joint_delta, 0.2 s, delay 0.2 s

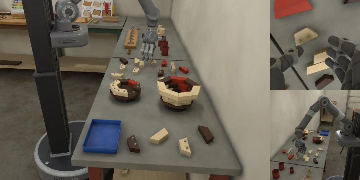R joints -12 41 -6 106 -5 39 121, 580 58 70, -2 -2 -100, -62 -78 3, 54, tips 0 -40 176, 30 38 178, 0 38 178, -30 38 178. Torso joints 864. Base. Camera 153 -1326 610, 20 85 -49, 98 -22 3

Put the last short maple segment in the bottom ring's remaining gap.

R454522439462575532726502t500498500i500501500m500501500r500501500 B500500500
